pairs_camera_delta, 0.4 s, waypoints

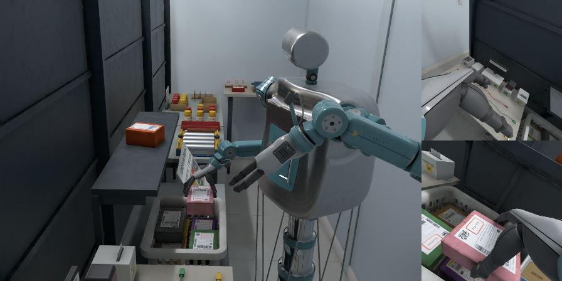R -42 232 1713, -4 100 9, -100 -4 -1, 96, tips 15 -13 122, 21 109 122, 4 109 123. L 92 68 956, -43 35 83, 63 -55 55, 96, tips 15 12 123, 21 -106 124, 4 -106 125. Base. Camera 1751, 2 -94 -35

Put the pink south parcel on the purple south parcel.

R: position x=+2 y=+47 z=+19 rotation rx=-0.5 ry=+0.0 rz=-0.1 grip=-4 thumb thumb_x=+0 thumb_y=+9 thumb_z=+2 index index_x=-1 index_y=-11 index_z=+3 middle middle_x=+1 middle_y=-3 middle_z=+1 | L: position x=+0 y=+0 z=+0
